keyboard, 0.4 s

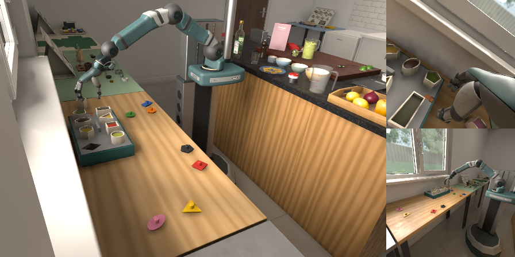R -448 521 1197, 6 99 -14, -92 0 -39, 55, tips 15 12 125, 24 82 125, 6 81 125. Base. Camera 643, 3 48 88, 100 -5 0

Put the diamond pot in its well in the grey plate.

> a54 f2 w77 k4 e13 l1 x1
